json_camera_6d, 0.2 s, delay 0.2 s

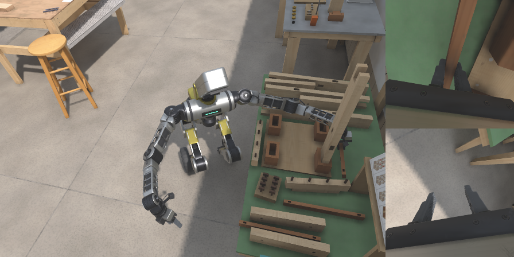R -89 465 1341, 48 66 58, 75 3 -66, 59. L 892 115 1645, 37 67 64, -89 7 45, 18. Base. Camera 1459, -10 -66 -74
{"right": {"position": [-0.089, 0.465, 1.341], "rotation": [0.454, -0.747, 0.486, 0.754, 0.031, -0.656], "gripper": 0.059}, "left": {"position": [0.892, 0.115, 1.645], "rotation": [-0.260, 0.738, -0.623, -0.891, 0.067, 0.450], "gripper": 0.018}, "base": [0.000, 0.000, 0.000]}

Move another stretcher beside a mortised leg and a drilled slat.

{"right": {"position": [-0.089, 0.465, 1.341], "rotation": [0.454, -0.747, 0.486, 0.754, 0.031, -0.656], "gripper": 0.059}, "left": {"position": [0.896, 0.042, 1.624], "rotation": [-0.037, 0.733, -0.679, -0.917, 0.245, 0.314], "gripper": 0.000}, "base": [0.000, 0.000, 0.000]}
